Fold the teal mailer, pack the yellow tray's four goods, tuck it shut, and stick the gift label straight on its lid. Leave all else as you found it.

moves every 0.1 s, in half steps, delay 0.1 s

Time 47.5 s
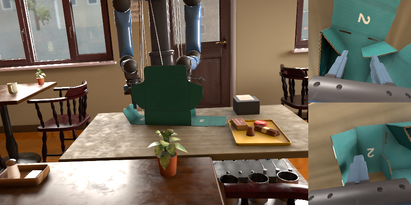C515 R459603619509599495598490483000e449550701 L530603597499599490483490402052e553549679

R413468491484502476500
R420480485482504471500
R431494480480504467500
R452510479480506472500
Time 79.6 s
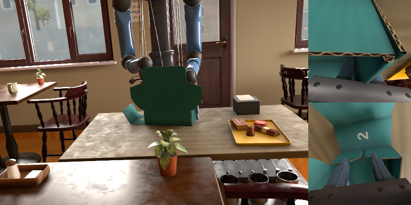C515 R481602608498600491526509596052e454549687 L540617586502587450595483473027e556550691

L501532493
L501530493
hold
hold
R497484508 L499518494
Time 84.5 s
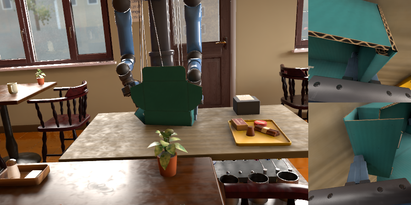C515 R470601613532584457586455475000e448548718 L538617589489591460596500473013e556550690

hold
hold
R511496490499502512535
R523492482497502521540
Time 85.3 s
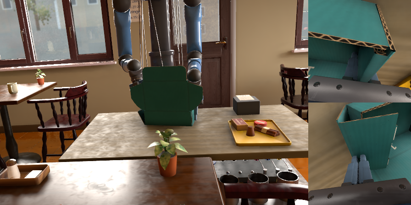C515 R478599609515587452592470473021e445549712 L539617589489591460597500474013e556550690

R524514484504500513532
R519520484505498515500
R515532489508498521500
R511546490508500525505
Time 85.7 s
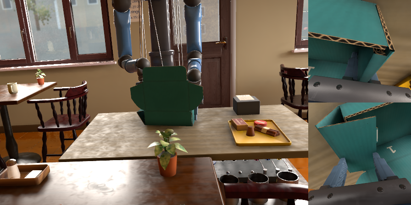C515 R482599606503589455595483472060e447550703 L539617589490591460597499474013e556550689

R497570495509500529500
R486596498512500530500
R500504491500500500500 L501506493502500499500
hold
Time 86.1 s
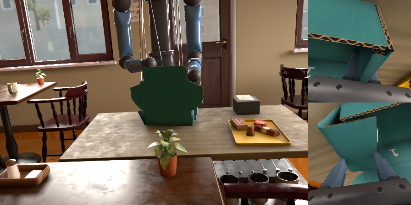C515 R483599606494590456596493472064e448550701 L539617589490591460597499474013e556550689

R501506493500500500496
hold
hold
R500486500503500501510
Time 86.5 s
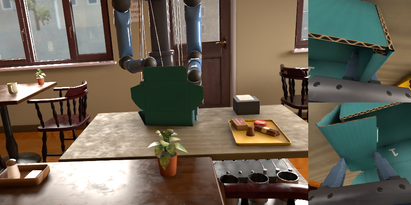C515 R483599605494589456596493472065e448550701 L539617588490591460597499474013e556550689

R500464500503500501500
R499440498
R495428498
R475440503500498491500
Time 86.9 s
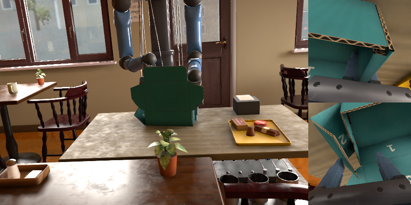C515 R483589605494590456596493472075e449550699 L539617588490591460597499474013e556550689

R455464508500498482500
R437494512501496475500
R429512514502496472500
R425518514500496473500
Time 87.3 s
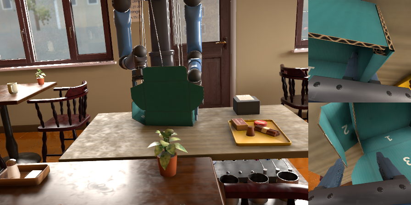C515 R472583607508590457594479474075e447549708 L539617588490591460597500474013e556550689

R426520513500496473494
R427520515500498473500
R429518514500498473500
R442514512500498478500
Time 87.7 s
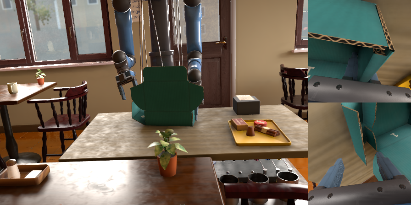C515 R456587611529586458588459476075e452549713 L539617588490591460597500474013e556550689

R457510507499498485494
R476506505500498491500
R492502502501500497494
hold
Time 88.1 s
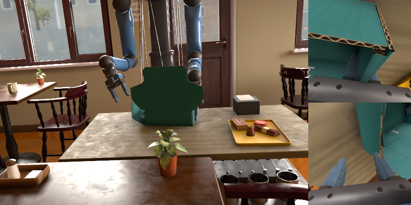C515 R448589612539582458584450478057e454549711 L539617588490591460597499474013e556550689

R501500497501500502494
hold
R499500498500500500494
R500500500
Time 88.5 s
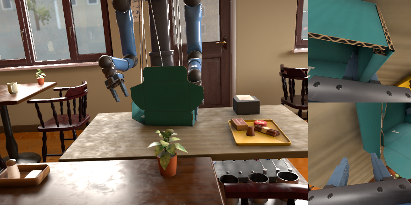C515 R448589612538583459584450478045e453549711 L539617588490591460597500474013e556550689

R502504499500500500494
R507520497499500494500
R513538496499498485494
R522556494497498475500
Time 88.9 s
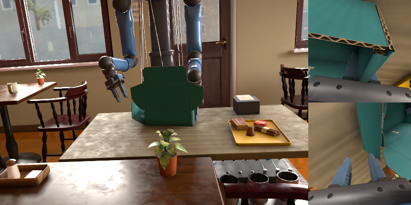C515 R449592612541581458582447478033e453549711 L539617588490591460597500474013e556550689

R525568492497496470494
R522562494497496475500
R518546496498498481500
R522534494499500489500
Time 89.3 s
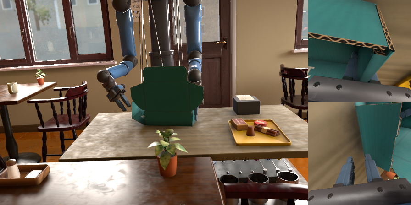C515 R454605611557570458571432482027e452550707 L539617588490591460597500474013e556550689

R530526492
R530504492
R528482493500500500497
R528476493
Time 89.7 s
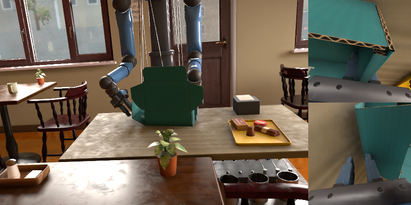C515 R460608609559569458569430482027e452549707 L539617588490591460597500474013e556550689

R530478492
R531480490
R533482491
R535486490
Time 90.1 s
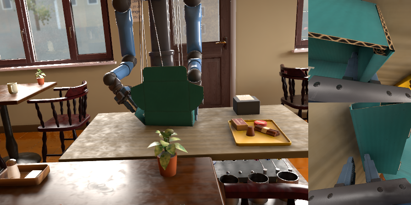C515 R467603608559569458569430482024e451549709 L539617588490591460597499474013e556550689

R537490489
R537494489
R537498489500500500526
R539502488
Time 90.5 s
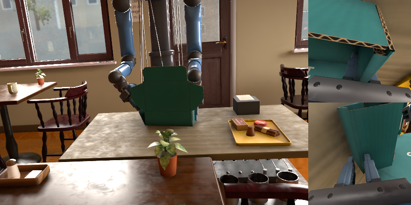C515 R475601605559569458568429482024e450549708 L539617588490591460597499474013e556550689

R540506490501500502500
R528504493499502507500
R515500495498504514500
R513496496498508528500
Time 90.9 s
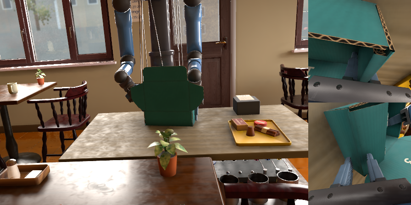C515 R482602604556571457571432481049e449549709 L539617588490591460597499474013e556550689

R515496495498510543500
R513500496499508554500
R509504496499506554500
R505504496499504534500
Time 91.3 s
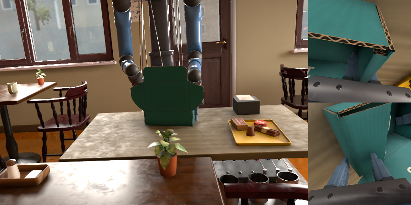C515 R485601603527584453588459477050e447550707 L539617588490591460597499474013e556550689

R501502497499502512500
hold
hold
hold
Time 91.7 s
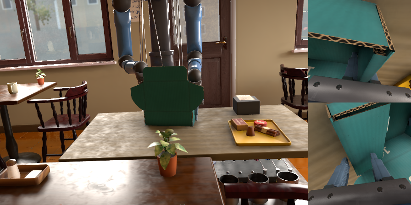C515 R485601603518586452592468476050e447550706 L539617588490591460597499474013e556550689

hold
R502510499506500522496
R502520499511500541500
R502532499512500543494
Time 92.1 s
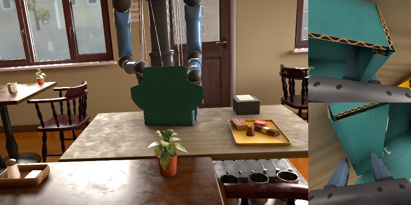C515 R485603603508589454595479476050e448550701 L539617588490591460597499474013e556550689

R496542500511500537494
R492544502508500525500
R488546503506500517500
R487540504505500515500
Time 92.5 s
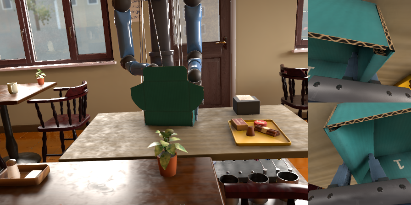C515 R484611603486591460597503475040e452550695 L539617588490591460597499474013e556550689

R488530503505500515494
R490516503503500510500
R488514503503500505494
R487514504
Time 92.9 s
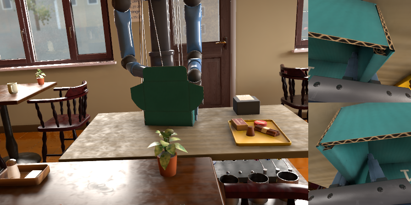C515 R483614603482590461597509475035e452550694 L539617588490591460597499474013e556550689

R488516503503502507494
R488516503503502505500
R490516503501502502494
R490516503500502496500
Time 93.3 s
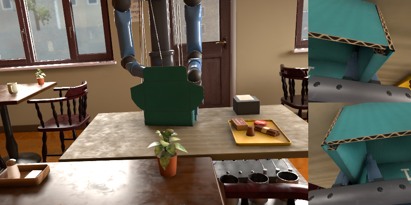C515 R482614603484590461597507475028e452550695 L539617588490591460597499474013e556550689

R490516503498502492494
R490514503498502487500
R490514503498502487494
R490512503500500500500
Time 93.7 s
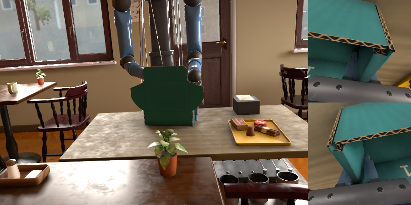C515 R482614603494591458597495475019e449550699 L539617588490591460597500474013e556550689

R492512502504500513494
R492512502504500513500
R492512502503500510494
hold
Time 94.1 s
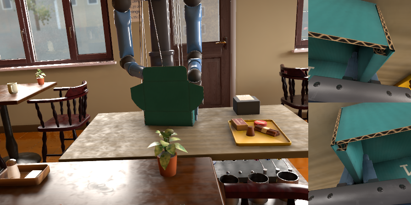C515 R482614603493591458597496475018e450550698 L539617588490591460597500474013e556550689

hold
R492514502507500519500
R492514502508500525500
R492514502505500515500
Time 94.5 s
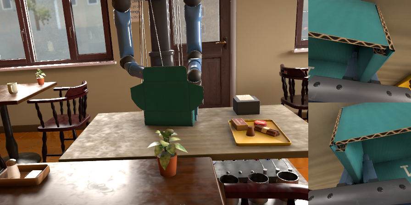C515 R482614604490591459597500475019e450550697 L539617588490591460597499474013e556550689

R492514502503502505500
R492512502500502496500
R492512502497502490500
R494512501500500500494
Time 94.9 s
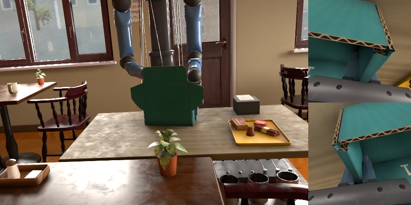C515 R482614604495590458597494475015e449550699 L539617588490591460597500474013e556550689

R494512501503500512500
R496512500503500512500
hold
hold
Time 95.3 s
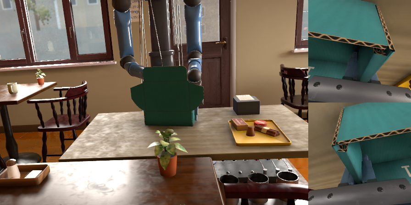C515 R482615604490591459597499475014e450550697 L539617588490591460597499474013e556550689

hold
hold
R496512502501500502504
R497510499502500504513
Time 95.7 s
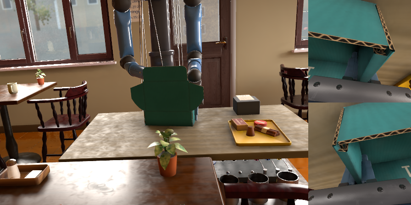C515 R481615604490591459597500475013e450550697 L539617588490591460597499474013e556550689

R496506495502500508500
R495504494499500512500
R495502494498500514500
R492502493498500519500
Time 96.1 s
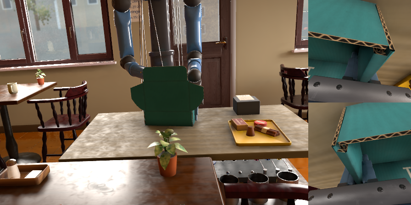C515 R481615603484590459597506475026e451550696 L539617588490591460597499475013e556550689

R491500495497500521500
R491498495497500517500
R493500499498500510500
R496502500498500505500
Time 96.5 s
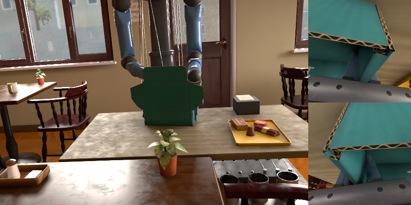C515 R479615602474587457595517475027e452550694 L539617588490591460597500475013e556550689

hold
R496502500501500502500
hold
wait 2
R494502501
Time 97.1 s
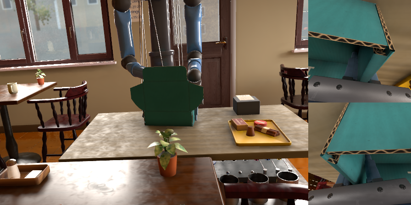C515 R479615602473586457595518475027e453550694 L539617588490591460597500475013e556550689

R492506502
R495510503
R495516503
R492520502
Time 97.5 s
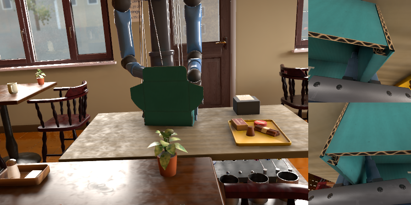C515 R479615602473586456595517475027e452550694 L539617588490591460597500475013e556550689

R491524500
R491528500
R491532500
R490534498
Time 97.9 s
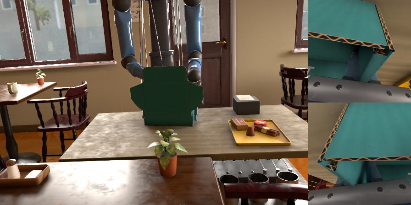C515 R479616602474587457596517476027e453549693 L539617588490591460597500475013e556550689

R490534498
hold
R489532496
hold
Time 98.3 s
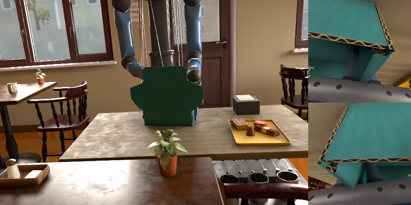C515 R479617603475588459596516476027e453550693 L539617588490591460597500475013e556550689

hold
R489522496
R488512499
R488502499
R489496501
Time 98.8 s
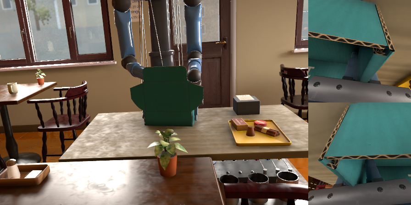C515 R479616603474588459596517476027e453550693 L539617588490591460597500475013e556550689

R491492500
R491490500
hold
hold
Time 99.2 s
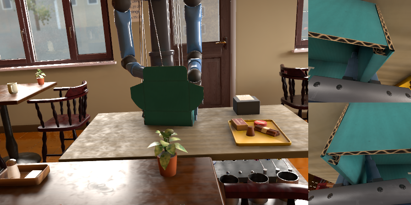C515 R479615603473587458595518475027e452550694 L538617588489591460597501475013e556550689

R494498501
hold
R495502503500500500492
R504508505504500494500
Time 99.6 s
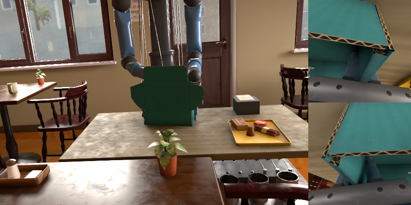C515 R479614603473587458595517475027e452550694 L538617588489591460597501475013e556550689

R513514505509502487500
R511510504506502486492
R507506501502500486500
R503506501501500488493
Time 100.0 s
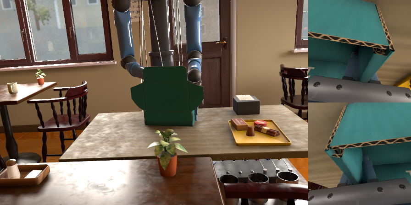C515 R480616603483590460597507475015e451550695 L539617588490591460597499474013e556550689

R500504500502500490500
R498506501501500488494
R498506501500500487500
R496506502499500485500
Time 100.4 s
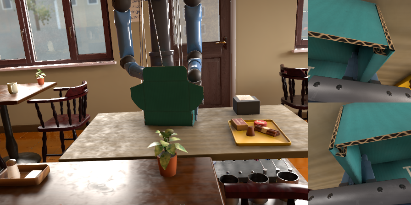C515 R481616603490590458597498475013e450550698 L539617588490591460597500475013e556550689

R496506502498500483500 L500506500
R497506504501500488500
R499506503503500496500
R499506503503500496500
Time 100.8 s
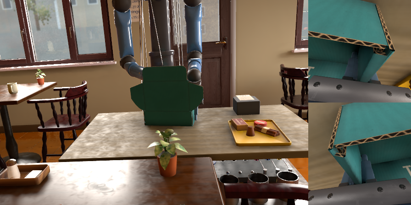C515 R481616603490590458597499474013e450550697 L539617588490591460597500475013e556550689

hold
hold
R496504502503500501510
R492504502503500505500
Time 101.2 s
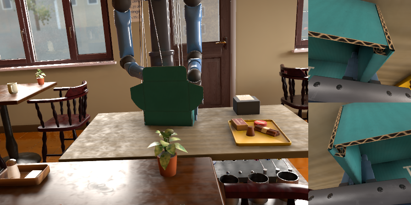C515 R481616603488590458597500474012e450550697 L539617588490591460597500474013e556550689

R489504501503498510500
R485502501501500515514
R485504501500500518500
R492502497500500518500
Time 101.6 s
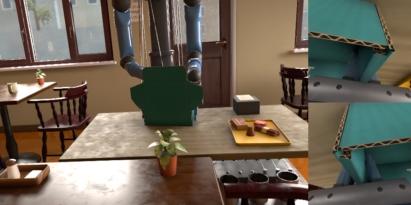C515 R479616603481589458596508475027e451550696 L539617588490591460597500474013e556550689

R495502498499500516500
R492504497498500514500
R492508497499500512500
R491516495
